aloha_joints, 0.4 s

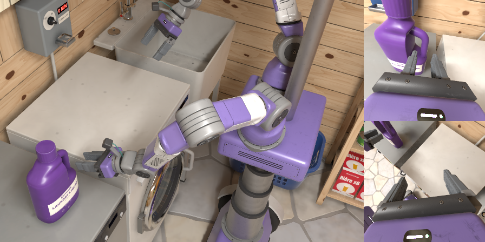R joints -20 22 -5 115 24 18 119, 488 2 353, 40 50 -77, 78 -63 0, 94. L joints 65 44 23 116 139 45 -23, 506 440 187, 93 7 -35, 5 -100 -7, 37. Torso joints 373. Camera -48 1140 1206, 24 -68 -69, -92 -39 7
[1.141, 0.767, 0.407, 2.020, 2.423, 0.778, -0.404, 0.39, -0.347, 0.381, -0.092, 2.008, 0.417, 0.316, 2.069, 1.00, 0.373]

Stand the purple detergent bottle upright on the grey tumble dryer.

[1.233, 0.616, 0.399, 2.205, 2.359, 0.842, -0.359, 0.94, -0.350, 0.386, -0.094, 2.003, 0.415, 0.317, 2.071, 1.00, 0.373]
